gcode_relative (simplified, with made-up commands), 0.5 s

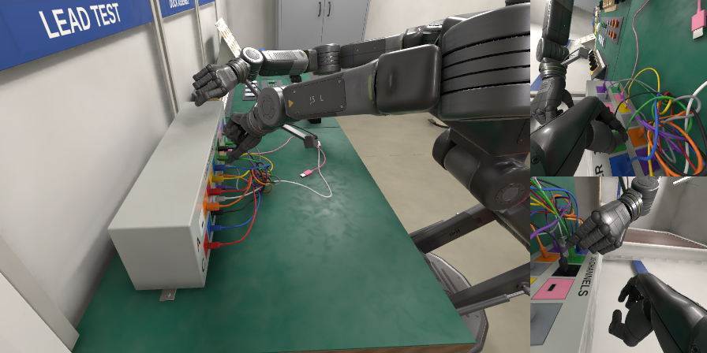R 727 -54 194, 84 33 -42, -17 91 37, 6, tips 17 32 106, 18 62 108, 6 43 74, -10 40 66, -21 39 59. L 636 34 96, 63 0 -77, 0 100 0, 0, tips 17 -37 125, 17 -49 125, 7 -45 63, -10 -43 56, -22 -42 51. Base. Camera 572 622 431, -2 -83 -56, -100 4 -2

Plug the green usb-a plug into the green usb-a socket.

T1 G91 G1 X-1.2 Y0.3 Z1.3 A0.0 B0.0 C0.0 S6.1
T2 G91 G1 X3.0 Y-0.1 Z0.3
